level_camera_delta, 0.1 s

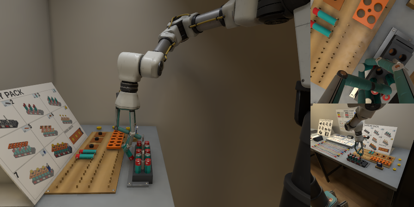R -100 284 571, -7 100 0, 99 7 7, 43, tips 0 53 154, 13 6 203, -14 6 202. Base. Camera 351, 1 21 98, 100 -5 0

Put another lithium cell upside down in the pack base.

R512493499502500466485t500500500i493499498m506499498
